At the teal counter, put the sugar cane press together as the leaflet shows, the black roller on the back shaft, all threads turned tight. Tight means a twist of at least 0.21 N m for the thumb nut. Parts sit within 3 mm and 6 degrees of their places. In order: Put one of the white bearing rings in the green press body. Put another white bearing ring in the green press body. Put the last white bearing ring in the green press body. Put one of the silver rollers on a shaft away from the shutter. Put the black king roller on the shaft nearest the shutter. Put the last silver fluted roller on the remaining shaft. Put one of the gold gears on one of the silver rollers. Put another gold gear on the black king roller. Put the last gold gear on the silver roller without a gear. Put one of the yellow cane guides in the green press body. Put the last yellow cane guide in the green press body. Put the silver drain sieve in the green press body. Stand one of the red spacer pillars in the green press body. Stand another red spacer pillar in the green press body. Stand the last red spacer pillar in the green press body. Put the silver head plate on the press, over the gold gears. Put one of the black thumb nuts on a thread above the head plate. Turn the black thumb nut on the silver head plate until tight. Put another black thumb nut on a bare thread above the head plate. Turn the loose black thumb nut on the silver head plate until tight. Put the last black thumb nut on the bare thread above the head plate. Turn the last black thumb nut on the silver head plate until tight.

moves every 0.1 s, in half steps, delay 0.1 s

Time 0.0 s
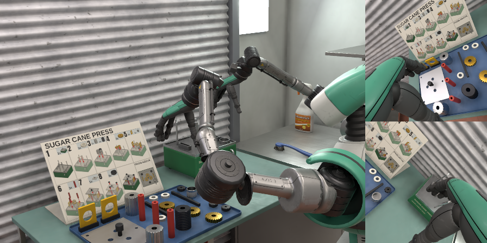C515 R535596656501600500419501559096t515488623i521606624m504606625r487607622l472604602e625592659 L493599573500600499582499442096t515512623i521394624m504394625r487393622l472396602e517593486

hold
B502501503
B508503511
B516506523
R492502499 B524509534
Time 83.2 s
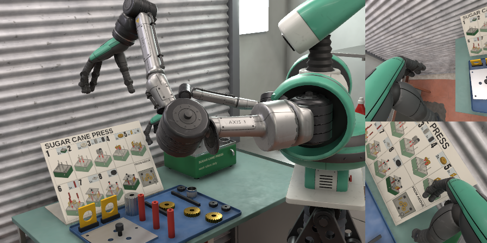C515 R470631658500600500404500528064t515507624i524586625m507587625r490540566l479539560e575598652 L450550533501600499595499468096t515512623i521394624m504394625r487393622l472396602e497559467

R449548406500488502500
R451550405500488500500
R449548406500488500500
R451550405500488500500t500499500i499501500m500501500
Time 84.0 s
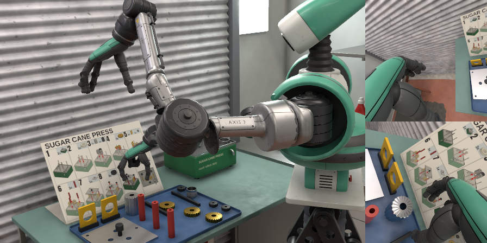C515 R450651621500600500401500511066t515506624i523587625m507588625r490540566l479539560e557605632 L450550533501600499595499468096t515512623i521394624m504394625r487393622l472396602e497559467

R490524479
hold
hold
hold
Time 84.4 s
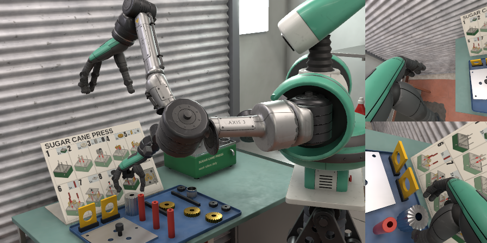C515 R447656617499600500401499510066t515506624i523587625m507588625r490540566l479539560e555606630 L450550533501600499595499468096t515512623i521394624m504394625r487393622l472396602e497559467

hold
R500502502
R498502502
hold
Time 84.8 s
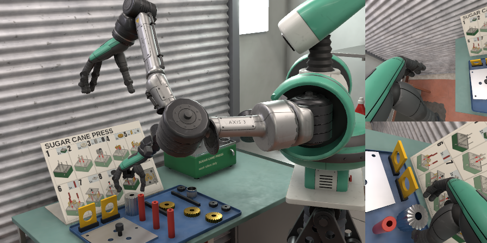C515 R447656617499600500401499510066t515506624i523587625m507588625r490540566l479539560e555606630 L450550533501600499595499468096t515512623i521394624m504394625r487393622l472396602e497559467

hold
hold
R503514504500500498500
R505526505
R505534503
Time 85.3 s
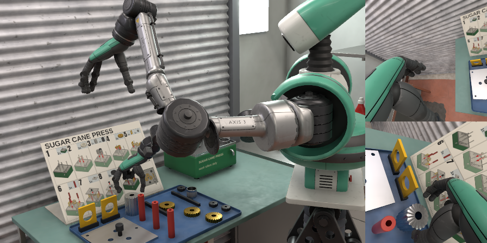C515 R448659618500600500401500510066t515506624i523587625m507588625r490540566l479539560e555606629 L450550533501600499595499468096t515512623i521394624m504394625r487393622l472396602e497559467

R500532500t500504500i500496500m500497500e499500496
R500532500t500506500i500494500m500495500
R500526500t500506500
R502518500t500505500i500495500m500495500
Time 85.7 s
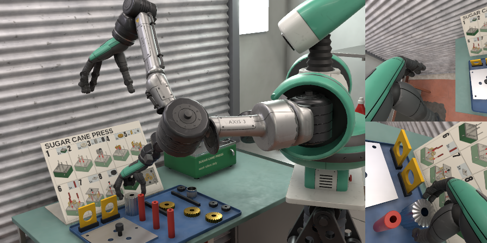C515 R448665618500600500401500510057t515511624i523582625m507584625r490540566l479539560e555607628 L450550533501600499595499468096t515512623i521394624m504394625r487393622l472396602e497558467

Rt500505500i500495500m500495500
R500500500i500495500m500495500
Rt500504500i500496500m500495500
Rt500499500i500501500m500495500
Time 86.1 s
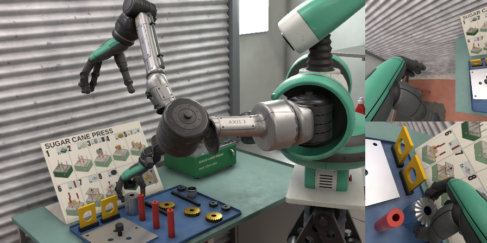C515 R448666618500600500401500510049t515514624i523579625m507577625r490540566l479539560e555607628 L450550533501600499595499468096t515512623i521394624m504394625r487393622l472396602e497558467

Rm500495500
Rt501514499i500493500m500495499r500500499l500500499
Rt502529494i499485498m499488496r500500497l500500497
Rt503540488i499480496m499482494l501500497
Rm499482494r500500497
Rt503539487i498478495m500480494r500500497l501501498
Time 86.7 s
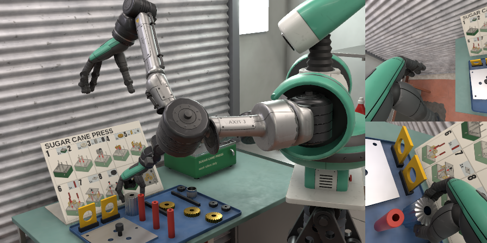C515 R448666618500600500401500510044t515517624i524577625m506575625r490540563l479539557e555607628 L450550533501600499595499468096t515512623i521394624m504394625r487393622l472396602e497558467

Rt503539487l500500498
Rr500500497l500500498
Rr500500497l500500498
R500500498
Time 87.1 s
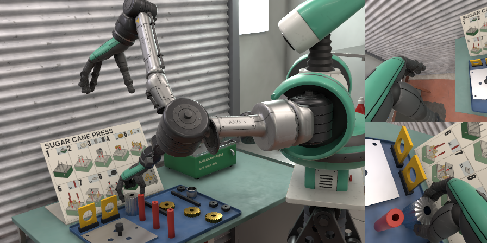C515 R448666618500600500401500510044t515517624i524576625m506575625r490540560l479540555e555607628 L450550533501600499595499468096t515512623i521394624m504394625r487393622l472396602e497558467

R499500496500498500500r500501497l500501498
hold
hold
R502478500r499501499l500501498
R505454505500500500500
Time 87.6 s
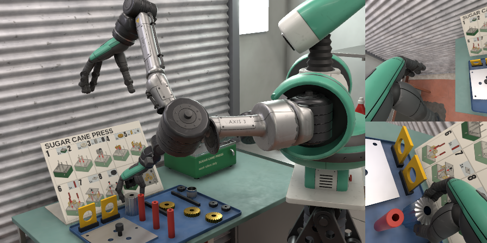C515 R448666618500600500400500510044t515517624i524576625m506575625r490541557l479541552e555607628 L450550533501600499595499468096t515512623i521394624m504394625r487393622l472396602e497558467

R517430529500508500500
R534416553500516502500r500501499
R549408572500522502500
R554410578500524500500
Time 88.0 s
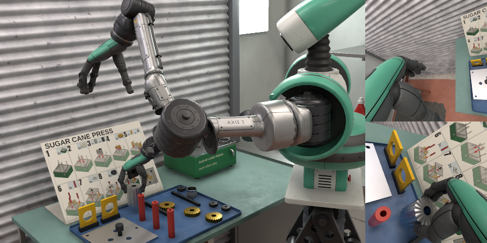C515 R452655625500600500401500517043t515517624i524576625m506575625r490542556l478542551e562606637 L449551533501600500595499468096t515512623i521394624m504394625r487393622l472396602e497558467

R555414582500524500500
R555420582500524500500
R553420580500526500500
R553422580500526500500e541470546
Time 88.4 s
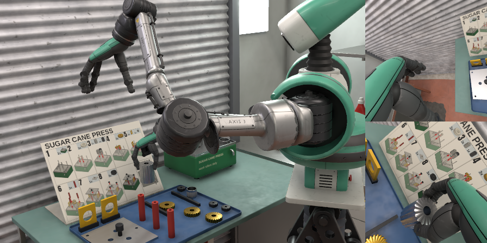C515 R462641639500600500405500531043t515517624i524576625m506575625r490542556l478542551e569604645 L450550533501600499595499468096t515512623i521394624m504394625r487393622l472396602e497558467

R555422582500524500500
R557424583500524500500
R558428585500526500500
R560432587500526500500
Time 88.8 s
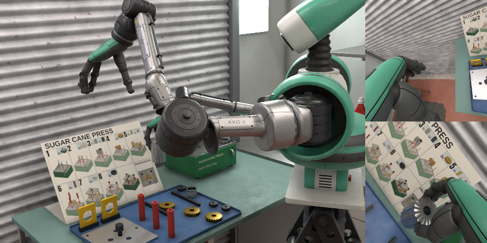C515 R474627657500600500413500549043t514517624i524576625m506575625r490542556l478542551e579597655 L450550533501600499595499468096t515512623i521394624m504394625r487393622l472396602e497559467

R560436589500528500500
R560440587500528500500
R562446588500528500500
R563450590500528500500
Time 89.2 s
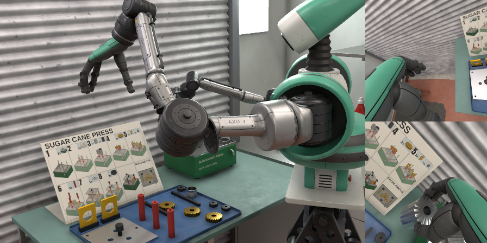C515 R486616675500600500424500565043t514517624i524576625m506575625r490542556l478542551e588591660 L450550533501600499595499468096t515512623i521394624m504394625r487393622l472396602e497559467

R565456592500528500500t505540486r500501500e542466521
R565462592502528500500
R565468594502528500500
R565472592500528500500
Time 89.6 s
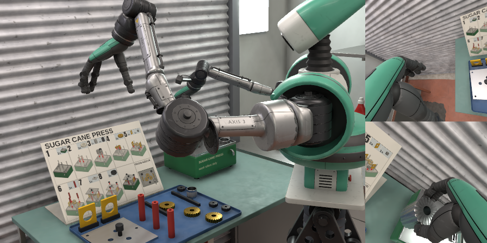C515 R498609695500600500438500578043t515517624i524576625m506575625r490543556l478542551e596586663 L450550533501600499595499468096t515512623i521394624m504394625r487393622l472396602e497559467

R567474594500530500500
R567476594500530500500
R567478594502530500500
R565480590502528500500
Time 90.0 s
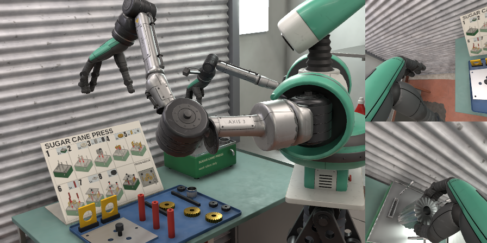C515 R512606714500600499455500589043t515517624i524576625m506575625r490543556l478542551e601581665 L450550533501600499595499468096t515512623i521394624m504394625r487393622l472396602e497559467

R556492577502524500500
R543500561502520500500
R526502534502512500500
hold
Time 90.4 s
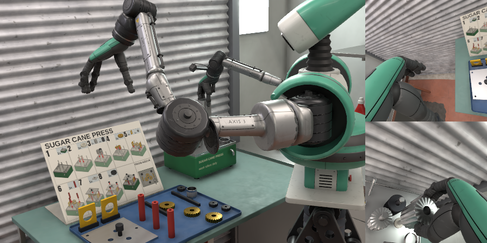C515 R522606730500600500470500595043t515517624i524576626m506575625r490543556l478542551e602580665 L450550533501600499595499468096t515512623i521394624m504394625r487393622l472396602e497559467

R501492496
hold
R501490494500500500500
R503494493
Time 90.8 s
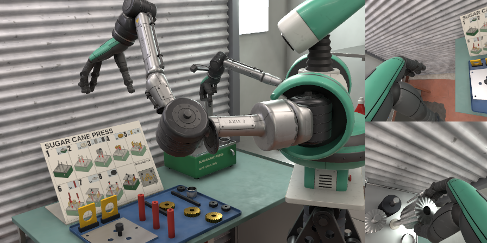C515 R522606730500600500471500596043t515517624i524576626m506575625r490543556l478542551e602580665 L450550533501600499595499468096t515512623i521394624m504394625r487393622l472396602e497559467

R505502493498500502500
R505508493
R505508493
R503504495t505540486i497478494
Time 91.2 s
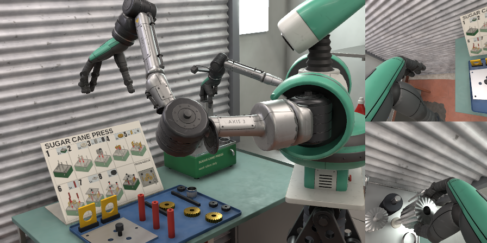C515 R523609729499600499471500596043t515517624i524576626m506575625r490543556l478542551e604580665 L450550533501600499595499468096t515512623i521394624m504394625r487393622l472396602e497559467

R501504496
R502510498e504496501
R501522496
R502540498
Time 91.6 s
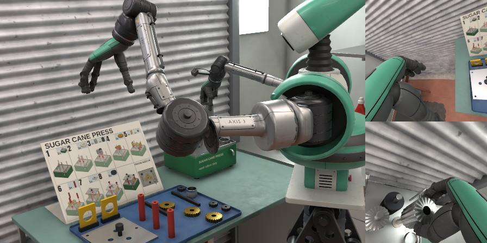C515 R523612730499600500471500596043t515517624i524576625m506575625r490543556l478542551e605580665 L450550533501600499595499468096t515512623i521394624m504394625r487393622l472396602e497559467

R501554496
R501564496
R501566496
R501558496
